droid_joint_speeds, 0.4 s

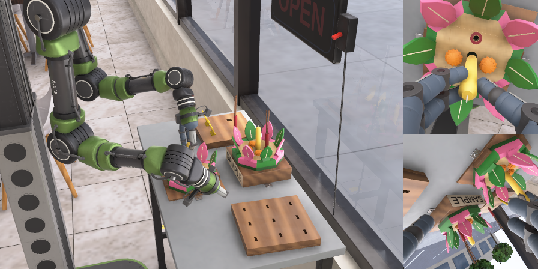R joints 40 -12 111 35 -76 -154, 419 -294 165, 26 74 -62, -68 59 42, 78, tips 0 -48 146, 12 47 147, -12 47 147. L joints -32 1 104 28 -81 131, 416 -44 144, -1 5 -100, 13 -99 -5, 7, tips 0 13 145, 12 -11 147, -12 -11 146. Torso joints 767. Base. Camera 159 -1406 986, 19 85 -50, 97 -24 -4

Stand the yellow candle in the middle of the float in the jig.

[0.00, 0.00, 0.00, 0.00, 0.00, 0.00, 0.37, 0.000, 0.000, 0.000, 0.000, 0.000, 0.000, 0.000, 0.000, 0.000, 0.00, 0.00, 0.00, 0.00, 0.01, -0.01, 1.00, 0.000, 0.000, 0.000, 0.000, 0.000, 0.000, 0.000, 0.000, 0.000, 0.000, 0.000, 0.000, 0.000]
